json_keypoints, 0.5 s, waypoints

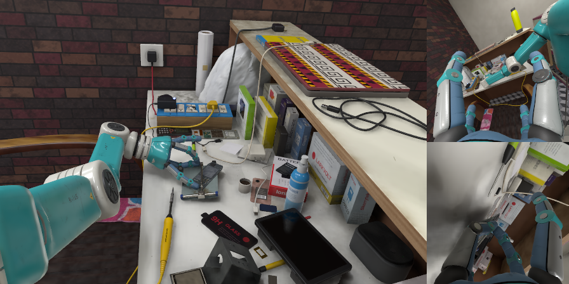R 589 -538 43, -3 -96 -28, -31 -26 91, 0, tips 0 -9 123, 75 0 121, 0 -3 117, -80 0 120. L 337 62 327, 8 -99 -7, -95 -10 31, 126, tips 0 73 123, 73 0 123, 0 -73 123, -73 0 123. Camera -131 -443 528, 85 -16 -51, -14 -99 7
{"right": {"points": [593.1, -422.4, 76.2, 592.1, -535.0, 33.4, 585.8, -540.1, 51.7], "thumb": [0.0, -9.4, 123.1], "index": [75.4, 0.0, 121.4], "middle": [0.0, -2.8, 117.0], "ring": [-79.7, 0.0, 119.9]}, "left": {"points": [327.0, 181.2, 335.5, 267.7, 54.7, 349.7, 406.0, 69.2, 304.9], "thumb": [0.0, 72.7, 123.1], "index": [72.8, 0.0, 123.1], "middle": [0.0, -72.8, 123.1], "ring": [-72.8, 0.0, 123.1]}}

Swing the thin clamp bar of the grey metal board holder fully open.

{"right": {"points": [592.4, -423.8, 68.0, 593.4, -536.7, 26.3, 586.1, -541.7, 44.2], "thumb": [0.0, 16.6, 101.1], "index": [75.1, 0.0, 121.5], "middle": [0.0, -22.9, 92.8], "ring": [-75.2, 0.0, 121.7]}, "left": {"points": [328.5, 180.3, 334.4, 269.3, 53.8, 348.6, 407.5, 68.3, 303.6]}}
